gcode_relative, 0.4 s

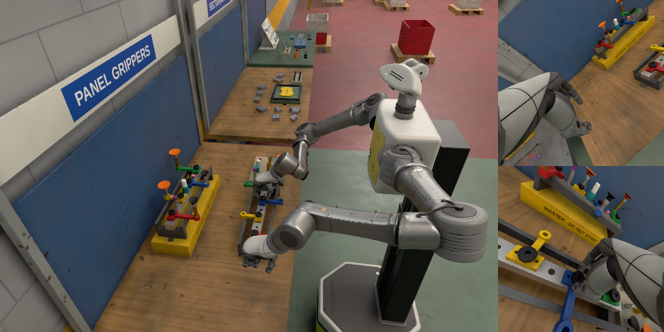R 581 0 111, 0 1 -100, 99 -13 0, 12, tips 15 31 133, 19 70 134, 7 49 68, -11 47 60. L 502 552 333, 0 0 -100, -98 20 0, 26, tips 14 -21 134, 16 -80 136, 7 -47 80, -11 -44 71. Base. Camera 379 1150 1134, 18 -79 -58, -98 -18 -5

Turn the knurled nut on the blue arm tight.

T1 G91 G1 X-0.4 Y0.4 Z0.1 A0.0 B0.2 C-13.1 S0.0
T1 M100 (thumb) -3.5 -33.4 15.6
T1 M100 (index) -3.9 31.0 16.1
T2 G91 G1 X0.2 Y1.0 Z-0.5 A0.0 B0.0 C0.0 S26.3
